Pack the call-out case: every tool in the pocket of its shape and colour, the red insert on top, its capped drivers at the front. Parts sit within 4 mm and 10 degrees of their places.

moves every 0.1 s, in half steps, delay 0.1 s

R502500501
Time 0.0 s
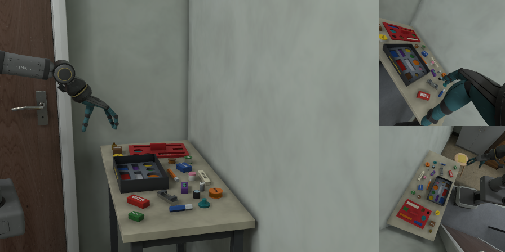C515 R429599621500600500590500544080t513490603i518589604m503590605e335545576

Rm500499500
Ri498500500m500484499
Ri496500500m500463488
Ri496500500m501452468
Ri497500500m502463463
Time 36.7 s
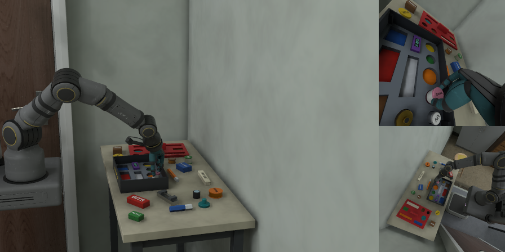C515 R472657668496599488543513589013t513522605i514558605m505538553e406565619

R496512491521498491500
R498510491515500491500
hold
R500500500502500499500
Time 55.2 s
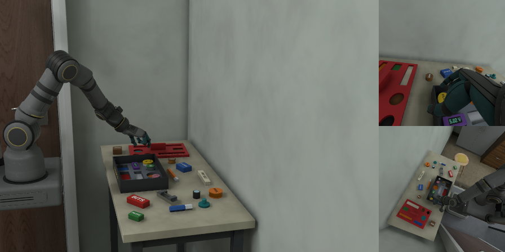C515 R453645717515588545595500469031t513509604i512569605m505537560e397555645

R417500602478460505500
R415504604477460502500
R417510602477460502500
R418518600477462500500
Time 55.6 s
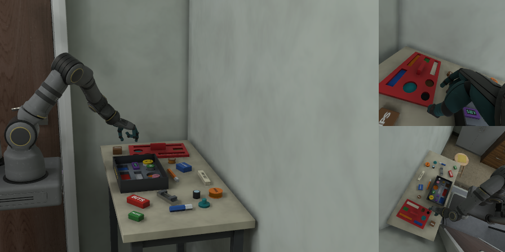C515 R437645735503594534600500493031t513509604i512569605m505537562e399558653

R428530586479466501500
R440538571484472498500
R464542544490482499500
R482540520
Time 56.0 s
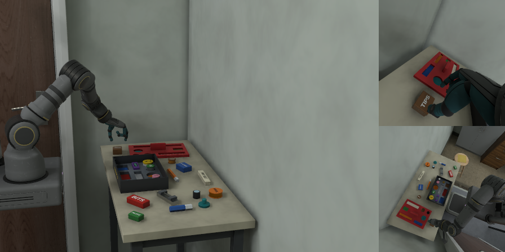C515 R425651750497598522599500512031t513509604i512569605m505537562e402565665

R497528503
hold
hold
hold
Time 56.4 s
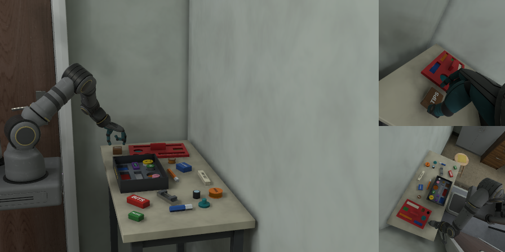C515 R424655752497598520599500515031t513509604i512569605m505537562e403569669

R503506497
R503516497
R503524497502500501500
R501526498
R501520498
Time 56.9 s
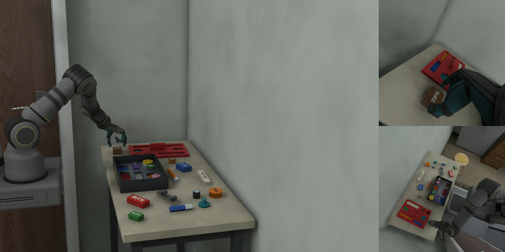C515 R424658752497598521599500514031t513509604i512569605m505537562e404570669

R501514498
hold
R501504498
hold
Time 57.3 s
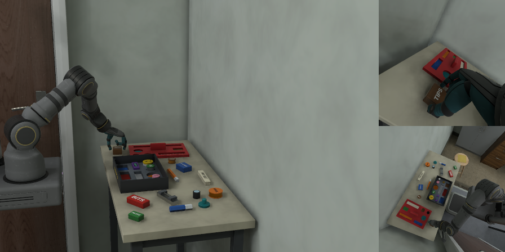C515 R424661752497598521599500514031t513509604i512569605m505537562e404571670

hold
hold
Rt500503500i500497500
Rt500505500i500495500
Rt500505500
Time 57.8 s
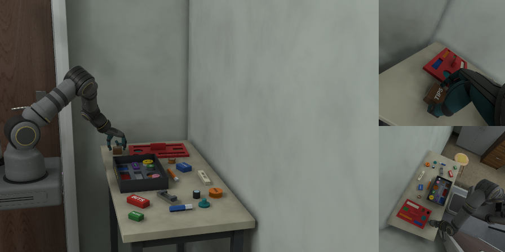C515 R424661752497598521599500514029t513510604i512568605m505537562e404571670

Rt500505500i500495500
Rt500504500i500494500
Rt500501500i500498500
Rt500504499i501495499m500500499
Rt500509499i501491498m500500497
